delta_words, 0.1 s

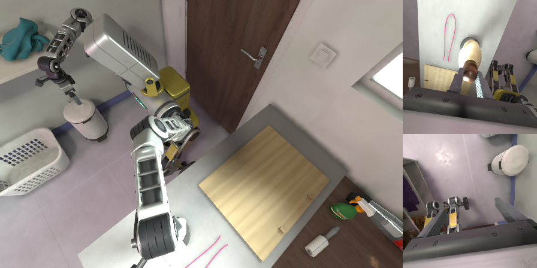R -604 865 643, 0 100 0, -66 0 75, 110. L -47 597 -5, 0 100 0, -67 0 74, 28. Base. Camera 1827, 7 89 45, 100 -8 0

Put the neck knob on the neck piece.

R right 0 L down 2 open 14 B500500500
